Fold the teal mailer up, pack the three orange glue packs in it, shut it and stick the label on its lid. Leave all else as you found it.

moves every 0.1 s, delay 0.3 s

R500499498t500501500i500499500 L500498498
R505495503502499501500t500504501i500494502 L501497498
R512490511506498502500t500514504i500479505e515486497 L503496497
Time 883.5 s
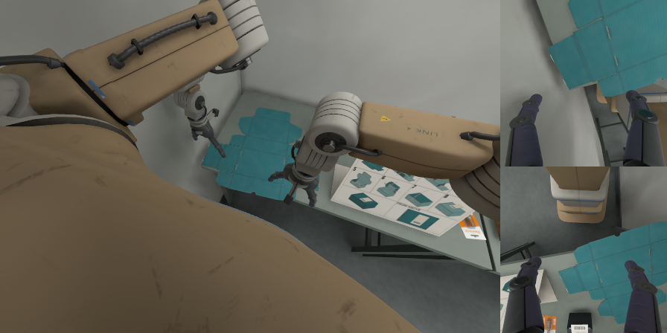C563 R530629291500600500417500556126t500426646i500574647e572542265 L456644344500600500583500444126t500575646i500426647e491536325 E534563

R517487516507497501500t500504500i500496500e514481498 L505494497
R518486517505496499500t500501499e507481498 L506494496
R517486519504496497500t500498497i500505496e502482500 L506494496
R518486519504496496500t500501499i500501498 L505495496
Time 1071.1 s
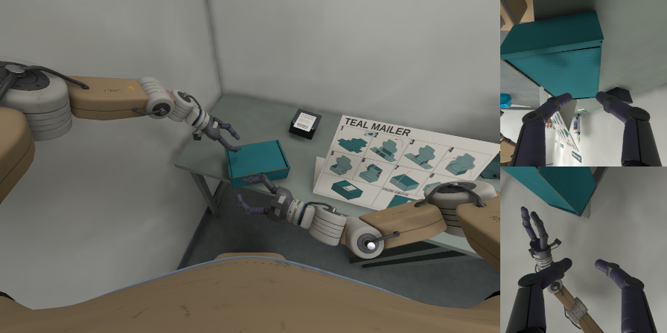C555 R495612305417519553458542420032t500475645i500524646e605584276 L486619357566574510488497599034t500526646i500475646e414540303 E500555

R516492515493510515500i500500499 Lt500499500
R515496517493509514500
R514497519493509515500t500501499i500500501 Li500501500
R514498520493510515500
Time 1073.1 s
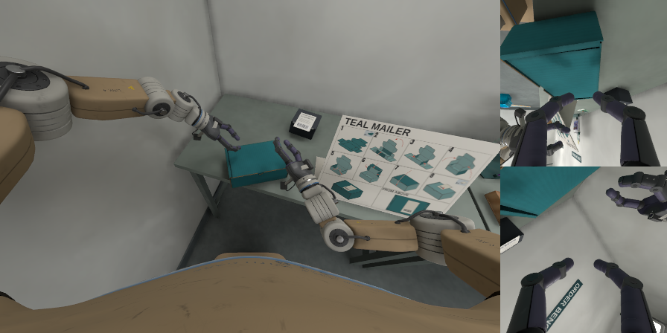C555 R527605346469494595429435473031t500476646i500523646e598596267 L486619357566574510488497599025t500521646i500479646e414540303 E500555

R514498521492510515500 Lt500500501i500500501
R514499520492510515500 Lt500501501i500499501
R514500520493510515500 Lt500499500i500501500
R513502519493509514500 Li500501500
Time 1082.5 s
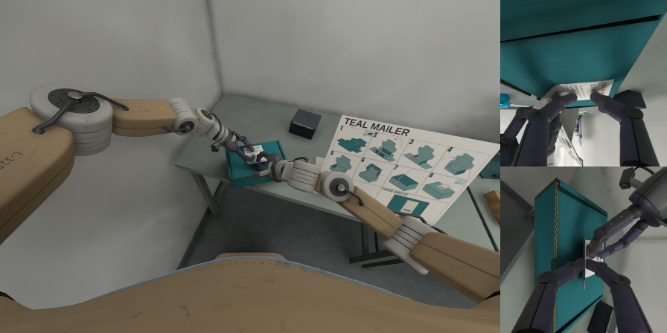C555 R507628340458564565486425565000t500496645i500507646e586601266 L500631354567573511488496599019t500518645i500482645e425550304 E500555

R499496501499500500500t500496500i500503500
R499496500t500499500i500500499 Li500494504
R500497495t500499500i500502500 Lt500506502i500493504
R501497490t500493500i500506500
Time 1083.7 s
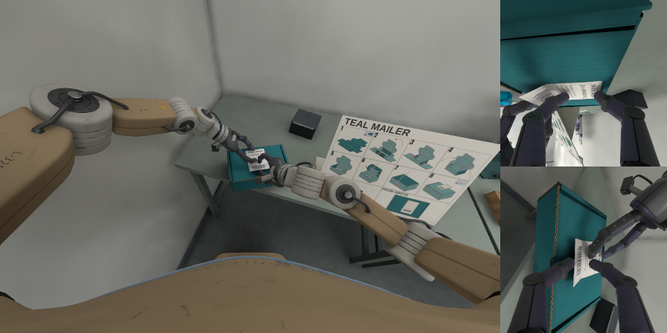C555 R508627334458564564487426565022t500478646i500517646e589602262 L501630353568573508489499599036t500521647i500469648e425550303 E500555

Rt500503501 Lt500512504i500496503
Lt500518507
R499500500 Lt500517507i500486507
R499501500 L499506498t500517506i500485506
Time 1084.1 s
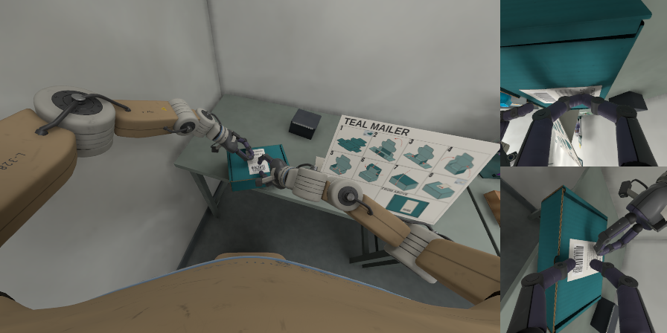C555 R508626333458564564486426566020t500481645i500517646e589603262 L500631353567574510488497599000t500504639i500493640e425551304 E500555

Lt500517507i500483507
R500499500 Lt500517507i500482507
Lt500516506i500481506
Lt500516505i500480506
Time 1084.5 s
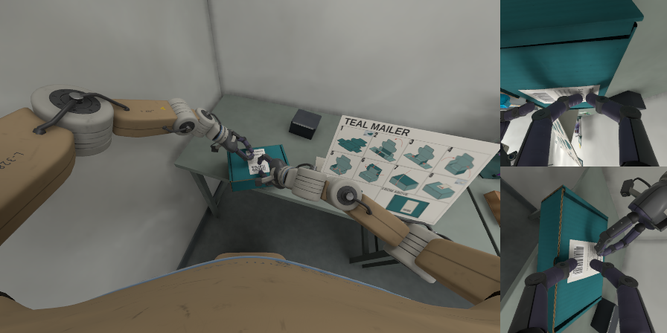C555 R508627333458565564486426566019t500482645i500517646e589603262 L500631354567574511488496599007t500513643i500490643e425550304 E500555

R503496499501500500500 L500503497t500520504i500476505
R507490497 L500493497t500521504i500474505
R511486496502500500500t500497500i500503500 L502489494t500516501i500472503
R513486495 L503490490t500501499i500478501
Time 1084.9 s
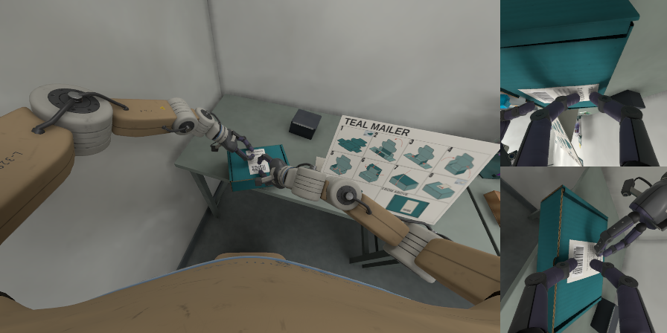C555 R508626333458564564486426565019t500482645i500517646e589603262 L499630354567574511488496599023t500524647i500484645e425550304 E500555

R514488495502500500500t500495500i500505500e510497498 L503494488499501500500t500495498i500500499
R515489497502500500500 L502497488t500492498i500510498
R517491499502500500500t500494500i500506500 L503498489499501500500t500492497i500512497
R518493499502500500500 L502499489499501500500t500500499i500504499
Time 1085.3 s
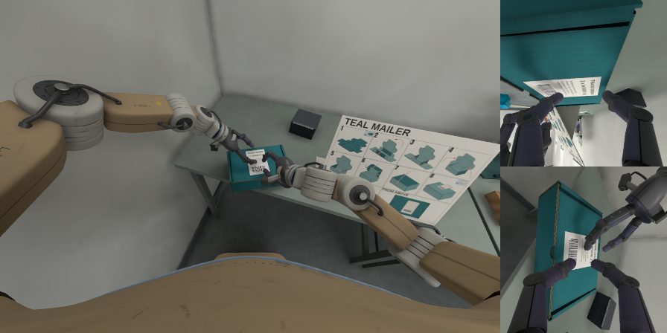C555 R513621331458563566486424564025t500479646i500520646e592602260 L500628351566574510488497599059t500534647i500459648e422547303 E500555

R517494499t500494500i500507500 L502498489498501500500t500505500i500498500
R517494499502500500500 L503498488
R517494499502500501500t500494500i500507500 L502500491499500499500t500505500i500497500
R518495499502500501500 L501503495t500502500
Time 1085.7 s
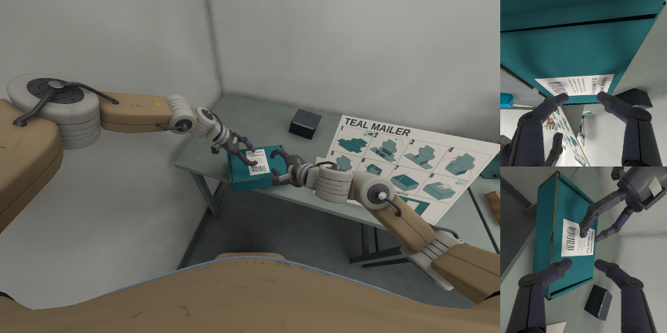C555 R520618331458561567486423562037t500473646i500526646e598601258 L501628346566575508490499599047t500531646i500468646e421546303 E500555

R518495499502500500500t500494500i500506500 L500506498t500502500i500498500
R518494500502500500500 L499507498
R518494500502500500500t500494500i500506500 L499507498t500502500i500498500
R518495499i500505500 L499507499
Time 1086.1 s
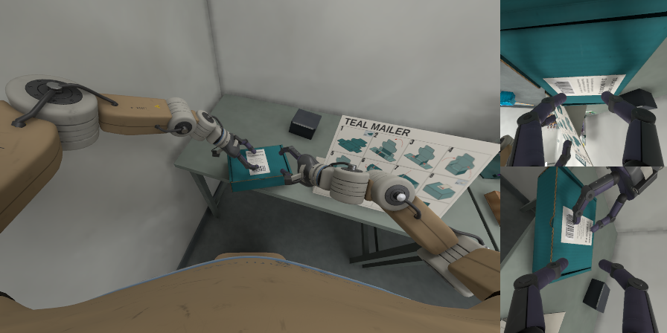C555 R528616332457559569487421559049t500467646i500533646e604598255 L502629345567574507490500599054t500536646i500465647e421547303 E500555

R514496499501500500500 L499506498i500499500
R507497500501500500500 L499506498
Lt500503501
Lt500503502
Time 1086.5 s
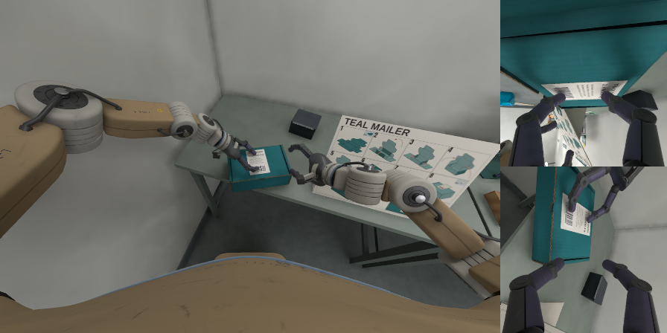C555 R535615332457557570487419558061t500461646i500538646e611595253 L502631345567574508490499599055t500535645i500464647e421549304 E500555

Lt500504502
hold
Lt500505502
R500499499 Lt500506502
hold
Lt500507501
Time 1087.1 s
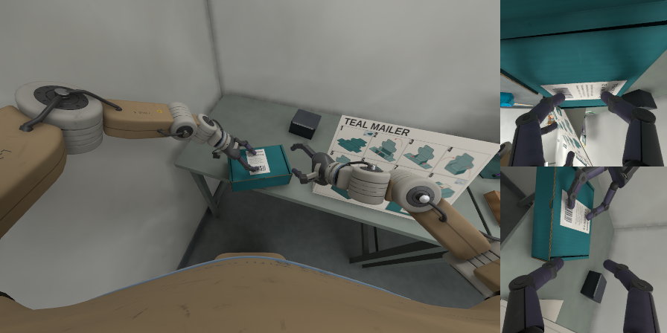C555 R536615332457557570487419557061t500461646i500539646e611595253 L502631345567573509490498599055t500535646i500463647e421549304 E500555

R500499499
Lt500508501
hold
L500506498499502501500t500508501
L500505498500504501500t500508501
L499505498501505502500t500508501
L499505499502504502500t500506501
L498505498503504501500t500502500i500502500
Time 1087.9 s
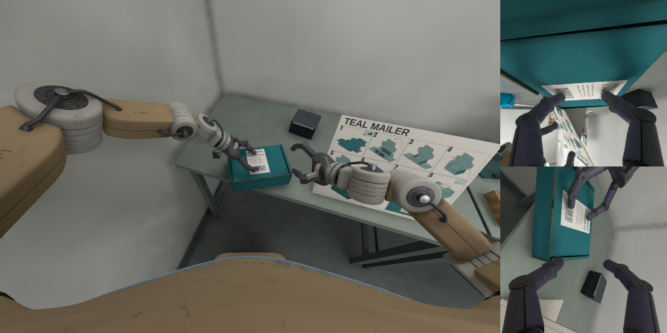C555 R536615332457557570487419557061t500461646i500539646e611595253 L502631345567573508492497600058t500538646i500464646e421549304 E500555

L497505498504504501500t500490499i500512499
Lt500477495i500527494
Lt500469491i500540486
Lt500504500i500495502
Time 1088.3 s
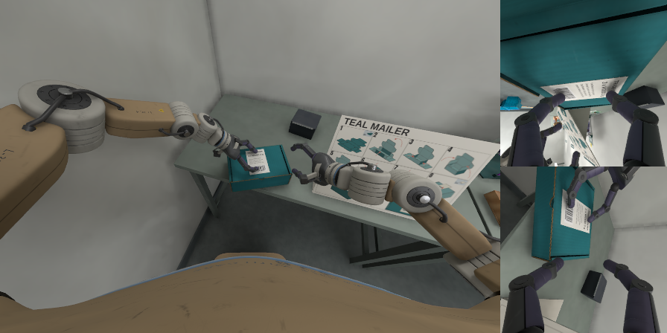C555 R535615332457557570487419557061t500461646i500539646e611595253 L503631345568573506498494600060t500541647i500464645e422549304 E500555

L499502499t500516504i500478506
Lt500524506i500472508
L500502496500501501500t500517503i500477505
Lt500505500i500477504
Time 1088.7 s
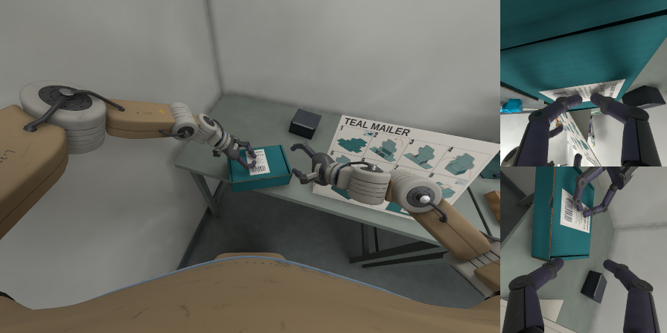C555 R536615332457557570487419558061t500461646i500539646e611595252 L502631345567574507498492600030t500528644i500482642e422548303 E500555

Lt500497500i500475504
L499503495t500497499i500472503
L499498495i500471502
L500493495i500473501
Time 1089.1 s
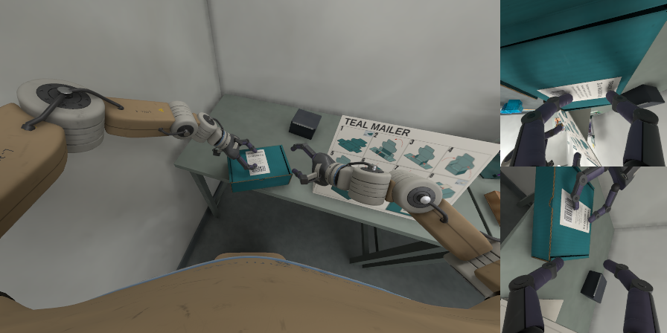C555 R536615332457557570487419557061t500461646i500539646e611595252 L502631345567574507499492600051t500542647i500474644e422548303 E500555

L503493496500499500500i500480500
L506495497t500498500i500497500
L504500497500499500500t500487498i500525499
L502502498t500501500i500511500
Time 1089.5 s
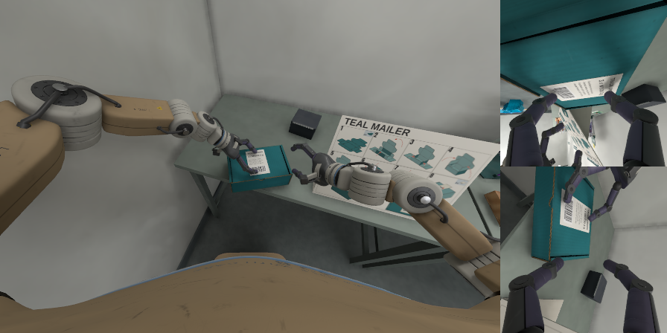C555 R536615332457557570487419558061t500461646i500539646e611594252 L503629344567574506499493600079t500540646i500445647e422546303 E500555

L500503500i500510500
L499503500t500505501i500498500
L499503499t500501500
L498503500t500501500i500499500
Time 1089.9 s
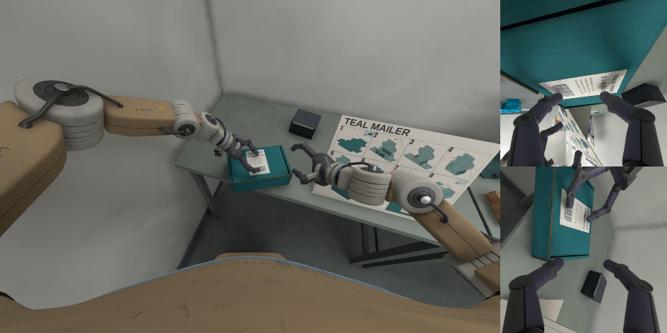C555 R536615332457557570487419557061t500461646i500539646e611594252 L504630344566574507498493600063t500538646i500458647e423547304 E500555

Lt500503500i500501500
L498503499
hold
Li500501501
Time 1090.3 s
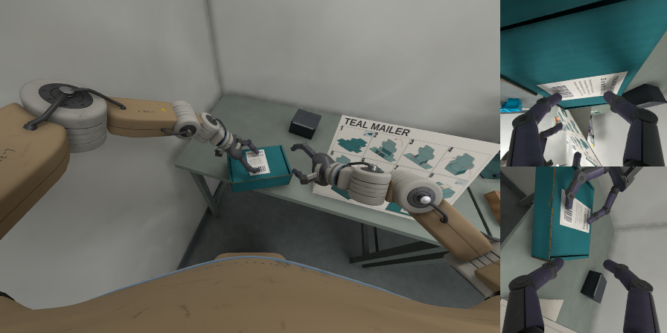C555 R536615332457557570487419557061t500461646i500539646e611595253 L504630345567574506498493600066t500540646i500458646e423548304 E500555

R499498499t500496500i500504500 L498501499t500502500i500499501
R499495499 L498494499
R499492499t500494500i500505500 L498484499501500501500t500505500i500495501e499484501
R499490499i500504500 L496471500500499503500e498473501
R499490498t500495500i500505500 L493464500498498506500t500505500i500494500
R499490498t500495500i500505500 L487462501497497507500t500504500
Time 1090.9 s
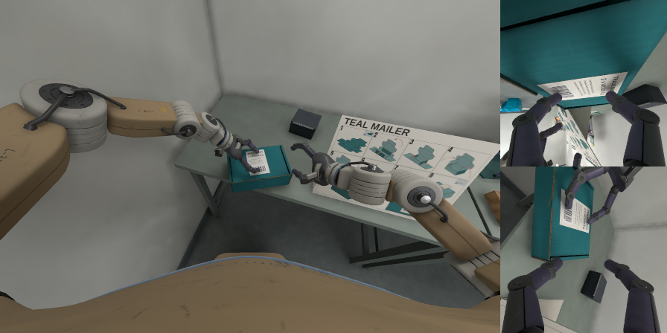C555 R535614332457557570487419558068t500458646i500542646e611594254 L504629344567574506498494600069t500543646i500457647e423545304 E500555

R499490498t500495500i500505500 L482463502497497508500t500506500i500494499
R499490499t500495500i500506500 L478465502497497508500t500505500
R499491499t500496500i500505500 L476467503497497508500t500505500i500495500
R499491499t500494500i500506500 L476468503497498508500t500505500i500495500
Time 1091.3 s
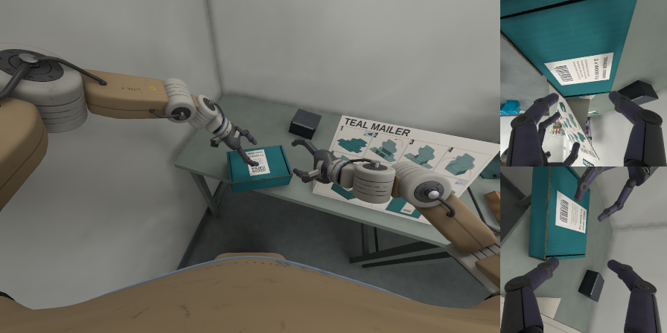C555 R535610332457557570487419557079t500452646i500547647e612591257 L500616345560580507495496600081t500549646i500452647e421532303 E500555

R500490499 L477470503497498507500
L485480501
R499497499 L494492500499499502500
Ri500501500 Li500499500
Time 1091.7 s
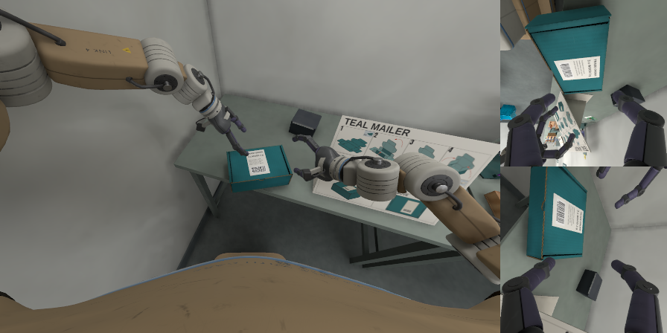C555 R535607332457557570487419557091t500446646i500553647e613588262 L491602347551586506491499600093t500555646i500446647e419520301 E500555

L499499499
hold
hold
L499499498
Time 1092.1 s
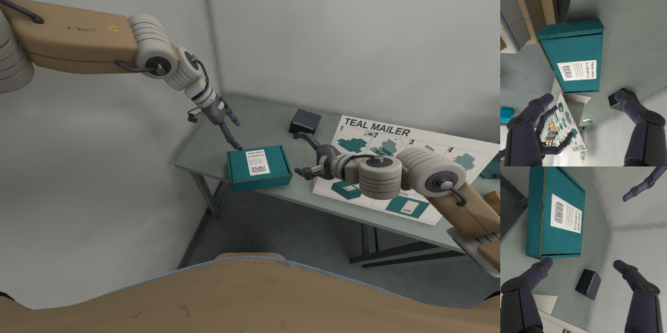C555 R536606332457557570487419557095t500444646i500555647e613588262 L488599347548587505490500599096t500557646i500444647e419519301 E500555

R499498498 L498499498
hold
hold
R499498499
hold
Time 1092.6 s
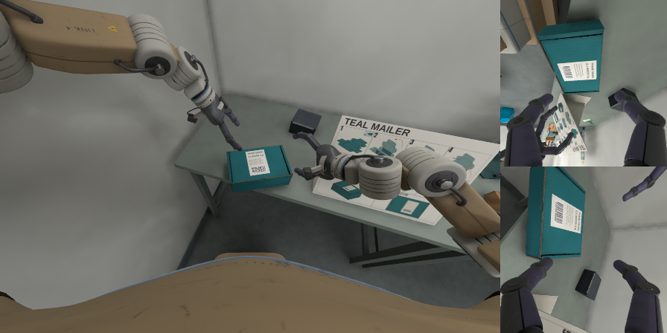C555 R535606331457557570487419557095t500444646i500555647e613588262 L488599347548587505490500599096t500557646i500444647e419519301 E500555

hold
hold
hold
hold
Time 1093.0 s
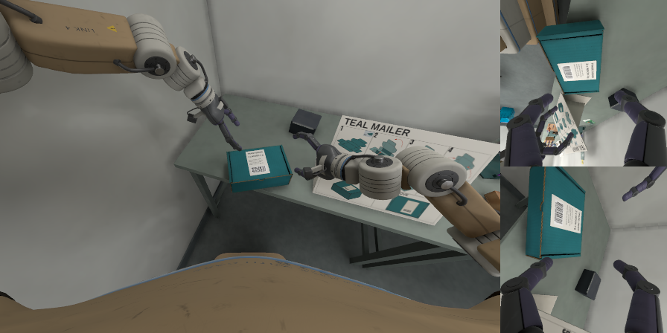C555 R535606332457557570487419557095t500444646i500555647e613588263 L488599347548587505490500599096t500557646i500444647e419519301 E500555

hold
hold
hold
hold
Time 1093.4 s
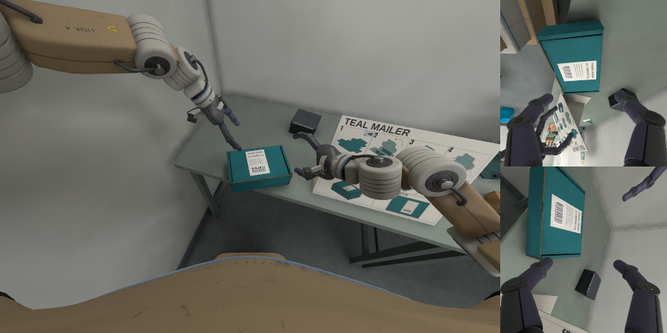C555 R535606332457557570487419557095t500444646i500555647e613588263 L488599347548587505490500599096t500557646i500444647e419519301 E500555

done
